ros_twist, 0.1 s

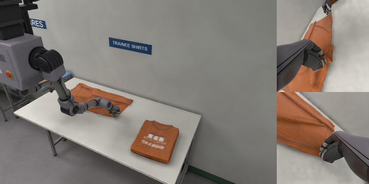R 497 -269 823, 2 0 -100, 100 0 2, 0, tips 16 44 122, 22 59 125, 5 59 125, -11 54 121, -30 56 109. L 443 199 851, 1 0 -100, -55 83 -1, 0, tips 17 -47 121, 21 -59 126, 5 -58 125, -11 -53 121, -30 -54 109. Base. Camera -598 -1054 1900, 76 38 -53, 46 -89 2

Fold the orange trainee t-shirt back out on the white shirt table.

right_twist: {linear: {x: -0.008, y: 0.002, z: 0.031}, angular: {x: 0.00, y: 0.00, z: 0.00}}
right_gripper: {position: 0.000}
right_thumb: {thumb_x: 0.000, thumb_y: 0.000, thumb_z: 0.000}
right_index: {index_x: 0.000, index_y: 0.000, index_z: 0.000}
right_middle: {middle_x: 0.000, middle_y: 0.000, middle_z: 0.000}
right_ring: {ring_x: 0.000, ring_y: 0.000, ring_z: 0.000}
right_little: {little_x: 0.000, little_y: 0.000, little_z: 0.000}
left_twist: {linear: {x: -0.022, y: 0.010, z: 0.088}, angular: {x: 0.00, y: -0.03, z: 0.52}}
left_gripper: {position: 0.000}
left_thumb: {thumb_x: 0.000, thumb_y: 0.000, thumb_z: 0.000}
left_index: {index_x: 0.000, index_y: 0.000, index_z: 0.000}
left_middle: {middle_x: 0.000, middle_y: 0.000, middle_z: 0.000}
left_ring: {ring_x: 0.000, ring_y: 0.000, ring_z: 0.000}
left_little: {little_x: 0.000, little_y: 0.000, little_z: 0.000}
cmd_vel: {linear: {x: 0.000, y: 0.000}, angular: {z: 0.00}}
